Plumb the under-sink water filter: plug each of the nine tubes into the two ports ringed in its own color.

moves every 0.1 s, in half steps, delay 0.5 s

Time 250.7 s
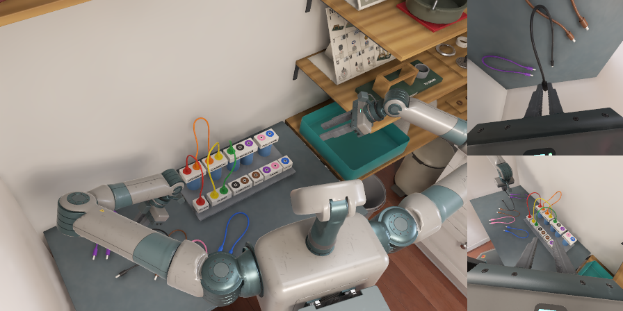C551 R579784508431571515521500598040e698753457 L420846442449580468554501416013e397760409

L625460575525492463500
L627460579525492465500
L624462581525494465500
R500504498 L624464585527494465500e530498544
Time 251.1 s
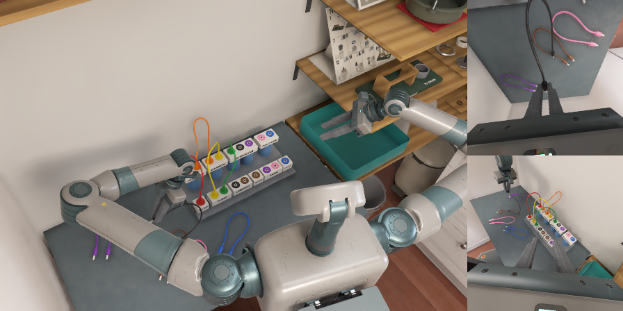C551 R579784508431571515521500598040e698753457 L442837454469593479557501418013e400754414

R500510498 L624464585527494465500
R501522496 L624464587527494467500
R501534496 L623466589527494467500
R501548496502500498500 L621468591524494469500
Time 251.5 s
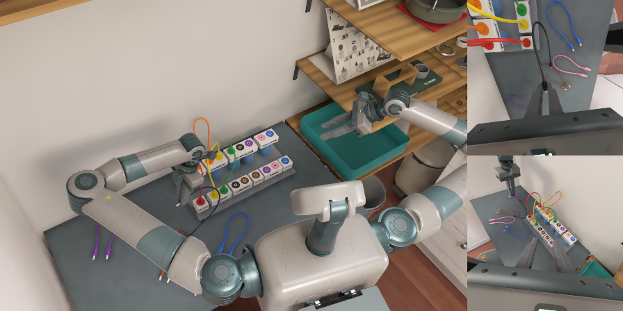C551 R579784508431571515521500598040e698754457 L464830469490599493561500420013e404753422

R501562496504500499500 L621468591524494469500e543518552
R498570498 L621468593524494471500e549516555
R498576498504500499500 L623468593526496473500e553514556
R496580497506500499500 L623470593524496475500
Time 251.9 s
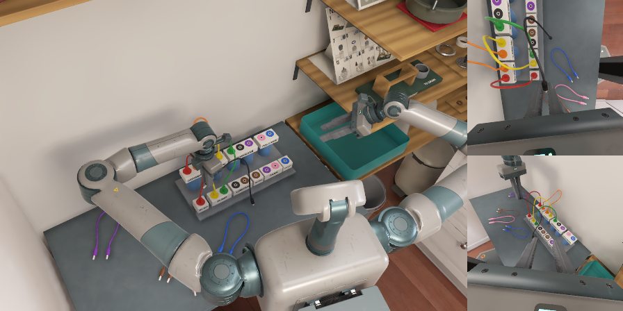C551 R579788508431571515521500598040e699755456 L487823485510599508563500423013e410753430

R494580497506500499500 L621470591521496477500
R492580499506500499500 L616470586519496480500
R490578499506500499500 L607474579516496484500
R486576500506500499500 L592478567e572506550
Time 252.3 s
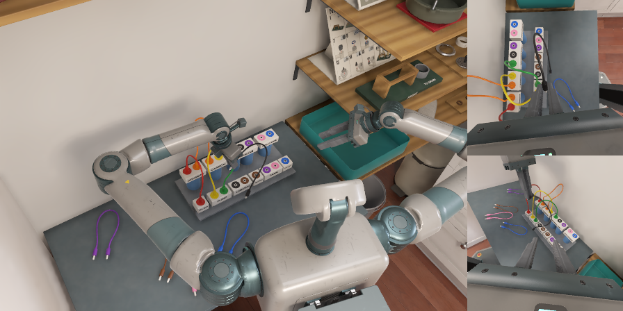C551 R579800508431571517521498598040e700758455 L509817501526594523566500425013e419755440

R484570500 L574484550e569496544
R480560501504500499500e480512530 L552488533e552494531
R476550501 L534492521502500498500e538498521
R475534503504500499500
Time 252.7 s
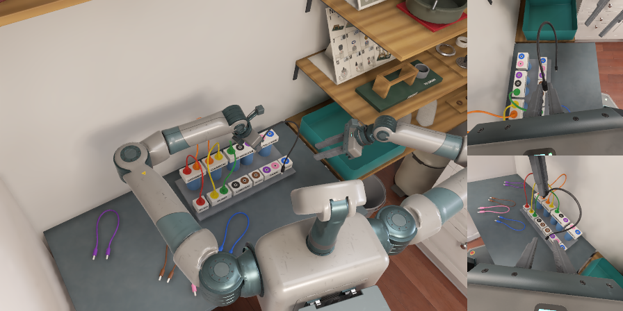C551 R578815508432571519521494598040e699761456 L530812517536587533567500426013e432758451

R476524501 L504496503
R480514501
R486508500
hold
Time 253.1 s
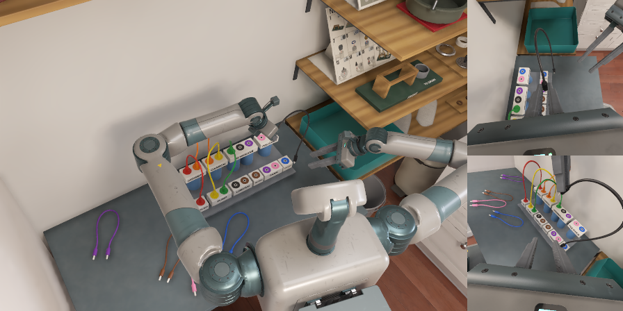C551 R575827509432570521521491597040e697764460 L541810525538586535568500426013e442757457

hold
R498498498
L499498496
hold
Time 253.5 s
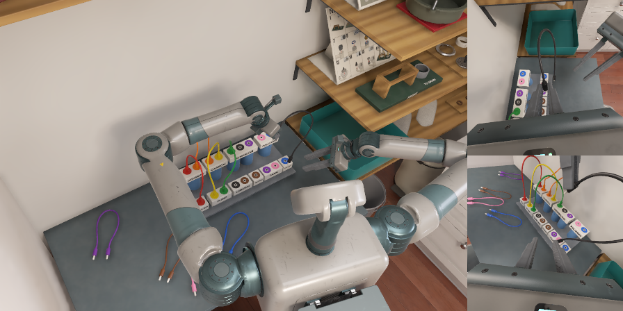C551 R571831510432570522521490597040e694765464 L542810526538585536568500426013e443757458

hold
hold
R497498496 L497498496
hold
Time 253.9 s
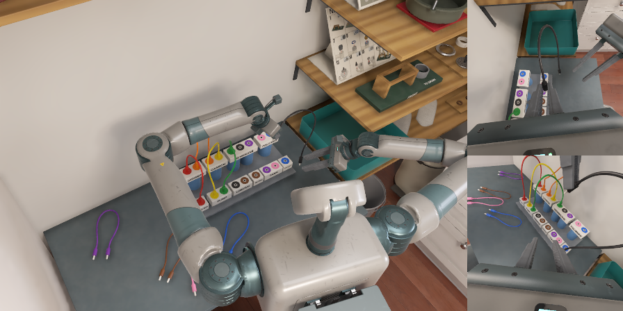C551 R571832510432570522521490597040e694766464 L542810526538585536568500426013e443757458

hold
hold
hold
hold
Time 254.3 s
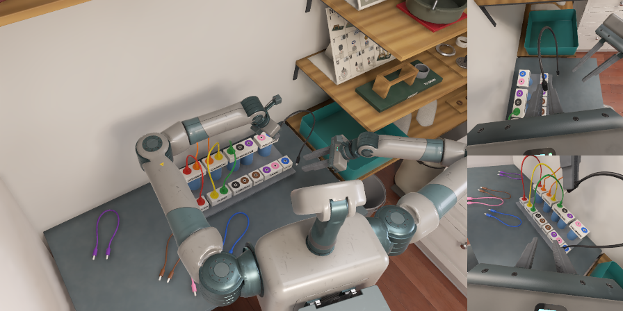C551 R571832510432570522521490597040e694766464 L542810526538585536568500426013e443757458

hold
hold
hold
hold
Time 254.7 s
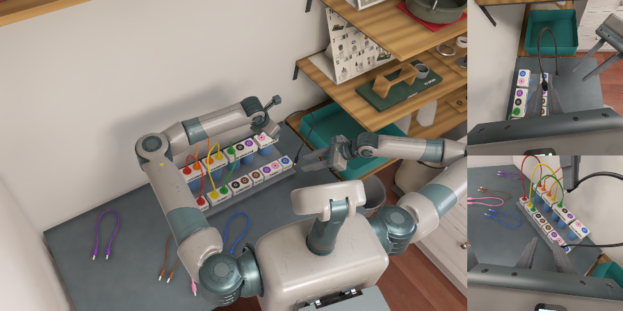C551 R571832510432570522521490597040e693766464 L542810526538585536568500426013e443757457

hold
hold
hold
hold
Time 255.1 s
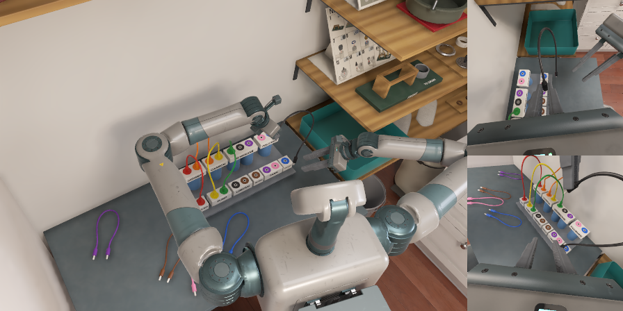C551 R571832510432570522521490597040e693766464 L542810526538585536568500426013e443757457

hold
R495498495 L497498496503500496500
R489498492 L495498495505500495500
R479496489 L491500495507500491500
R471496488 L487500494512500487500
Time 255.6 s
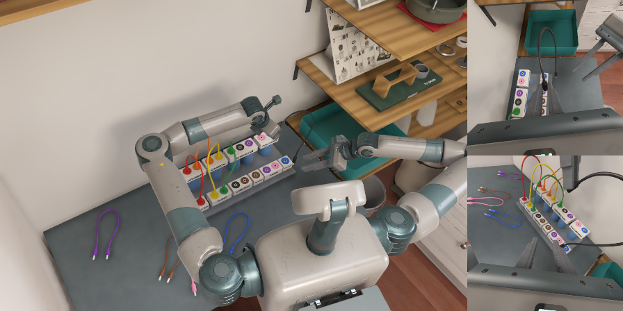C551 R571832510432570522521490597040e693766464 L542810526538585536568500426013e443757457

R467498488 L487500494514500484500
R469498488 L485498494517500480500
R477498491 L487498494519500480500
R485498492 L489498492519500480500
R493498495 L491498493519500480500
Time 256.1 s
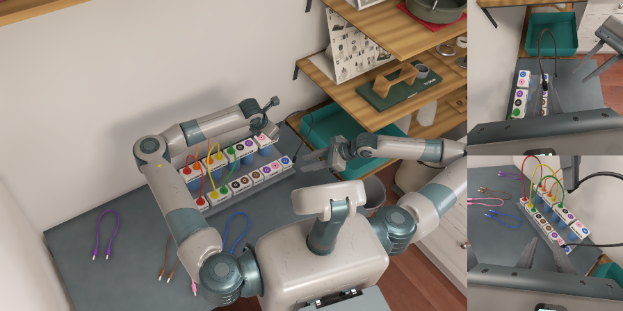C551 R569831509432570522521490597040e692766466 L541810525541583538568500426013e439760455

L489498492519500478500
L487500494519500478500
L487500494519500480500
L487500494517500482500
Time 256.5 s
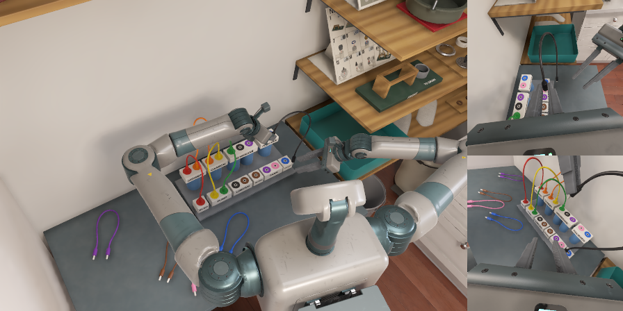C551 R564831507432570522521490597040e689767469 L538810525550573547568500427013e430768449

L489498494514500486500
L491498495510500489500
L495498495
L497498496503500496500
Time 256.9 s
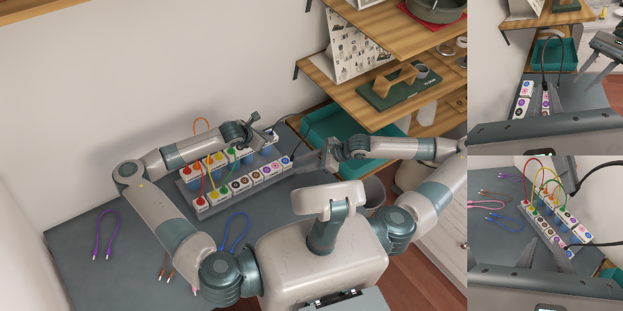C551 R563831507432570522521490597040e689767470 L536810524559560554568500427013e424778443

L499498496
hold
hold
hold
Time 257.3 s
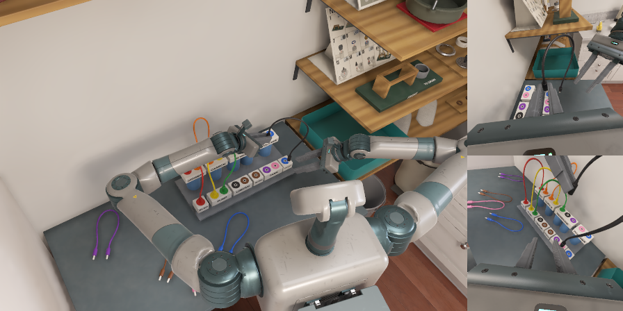C551 R563831507432570522521490597040e689767470 L535811524563551559568500427013e421784438

hold
hold
hold
hold
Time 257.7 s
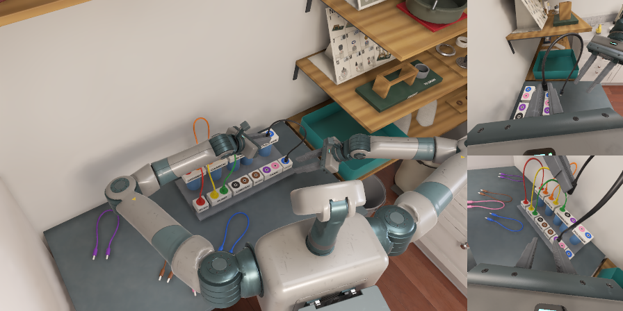C551 R563831507432570522521490597040e689767470 L534811523564550559568500427013e420784438

hold
hold
hold
hold
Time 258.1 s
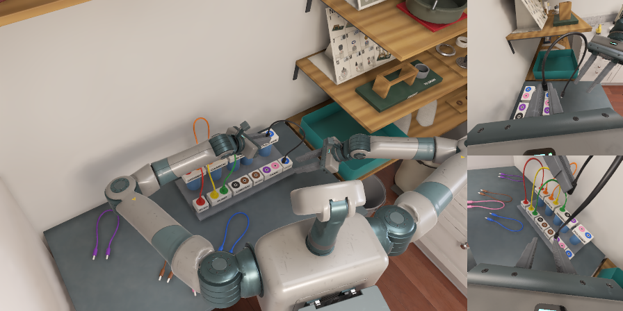C551 R563831507432570522521490597040e689767470 L534811523564550559568500427013e420784438

hold
hold
hold
hold
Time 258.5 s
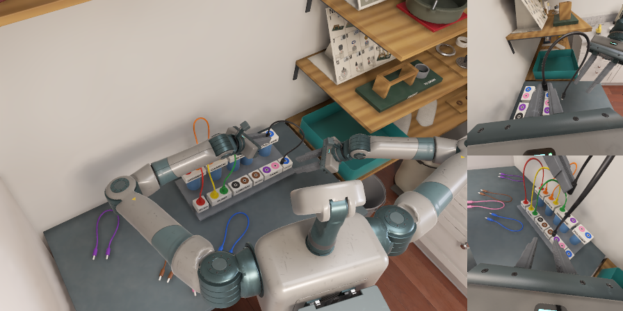C551 R563831507432570522521490597040e689767470 L534811523564550559568500427013e420784438

hold
hold
hold
hold
